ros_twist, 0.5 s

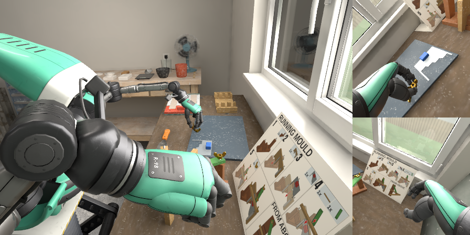R 450 -350 1168, 12 35 -93, 99 0 13, 36, tips 15 21 124, 24 72 125, 6 72 126, -10 41 66, -22 39 60. L 520 402 923, 0 -1 -100, -88 47 -1, 10, tips 15 -33 125, 24 -57 126, 7 -58 125, -10 -42 58, -22 -41 52. Base. Camera 437 -600 1413, 0 92 -40, 100 -2 -6

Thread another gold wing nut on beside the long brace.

right_twist: {linear: {x: 0.000, y: 0.000, z: 0.000}, angular: {x: 0.00, y: 0.00, z: 0.00}}
right_gripper: {position: 0.036}
right_thumb: {thumb_x: 0.000, thumb_y: 0.000, thumb_z: 0.000}
right_index: {index_x: 0.000, index_y: 0.000, index_z: 0.000}
right_middle: {middle_x: 0.000, middle_y: 0.000, middle_z: 0.000}
right_ring: {ring_x: 0.000, ring_y: 0.000, ring_z: 0.000}
right_little: {little_x: 0.000, little_y: 0.000, little_z: 0.000}
left_twist: {linear: {x: -0.007, y: -0.034, z: 0.016}, angular: {x: 0.00, y: 0.00, z: -0.08}}
left_gripper: {position: 0.000}
left_thumb: {thumb_x: 0.000, thumb_y: 0.000, thumb_z: 0.000}
left_index: {index_x: 0.000, index_y: 0.000, index_z: 0.000}
left_middle: {middle_x: 0.000, middle_y: 0.000, middle_z: 0.000}
left_ring: {ring_x: 0.000, ring_y: 0.000, ring_z: 0.000}
left_little: {little_x: 0.000, little_y: 0.000, little_z: 0.000}
cmd_vel: {linear: {x: 0.000, y: 0.000}, angular: {z: 0.000}}
